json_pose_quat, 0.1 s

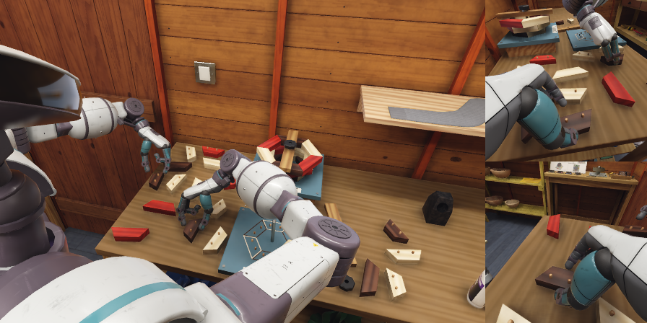R 482 206 30, -43 -18 -88, -37 93 0, 27, tips 22 25 153, 22 91 154, 8 54 92. L 577 507 58, -39 -24 -89, -54 84 0, 32, tips 22 -22 153, 22 -94 155, 9 -54 93. Base. Camera 3 -376 839, 63 49 -60, 62 -78 1
{"right": {"position": [0.482, 0.206, 0.030], "rotation": [0.237, 0.181, -0.953, 0.047], "gripper": 0.027, "thumb": [0.022, 0.025, 0.153], "index": [0.022, 0.091, 0.154], "middle": [0.008, 0.054, 0.092]}, "left": {"position": [0.577, 0.507, 0.058], "rotation": [0.225, 0.272, -0.933, 0.064], "gripper": 0.032, "thumb": [0.022, -0.022, 0.153], "index": [0.022, -0.094, 0.155], "middle": [0.009, -0.054, 0.093]}, "base": [0.000, 0.000, 0.000]}

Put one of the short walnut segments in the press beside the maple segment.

{"right": {"position": [0.480, 0.205, 0.024], "gripper": 0.029, "thumb": [0.022, 0.024, 0.153], "index": [0.022, 0.092, 0.155], "middle": [0.009, 0.054, 0.093]}, "left": {"position": [0.577, 0.507, 0.057], "thumb": [0.021, -0.022, 0.153], "index": [0.022, -0.095, 0.155], "middle": [0.009, -0.055, 0.093]}}
